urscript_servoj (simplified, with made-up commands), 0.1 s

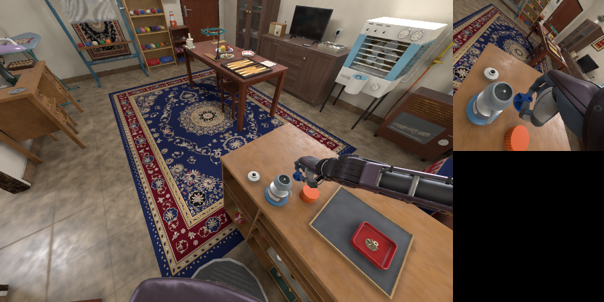R joints 99 51 -123 114 47 -35 58, 504 -132 187, 5 2 -100, 86 50 6, 4, tips 15 27 90, 16 48 92, 5 38 53, -8 35 47, -18 35 42. Torso joints 728. Base. Camera 125 23 667, 63 22 -75, 33 -95 0
servoj([1.7243, 0.8906, -2.1396, 1.9832, 0.8180, -0.6086, 1.0092])
rq_move(243)
set_thumb([0.015, 0.027, 0.090])
set_index([0.016, 0.048, 0.092])
set_middle([0.005, 0.038, 0.053])
set_ring([-0.008, 0.035, 0.047])
set_little([-0.018, 0.035, 0.042])
set_torso([0.728])
set_base([0.000, 0.000, 0.0000])

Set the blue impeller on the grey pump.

servoj([1.7015, 0.8259, -2.1220, 1.9828, 0.8165, -0.5977, 0.9915])
rq_move(255)
set_thumb([0.015, 0.032, 0.089])
set_index([0.016, 0.044, 0.089])
set_middle([0.005, 0.037, 0.053])
set_ring([-0.008, 0.035, 0.048])
set_base([0.000, 0.000, -0.0003])
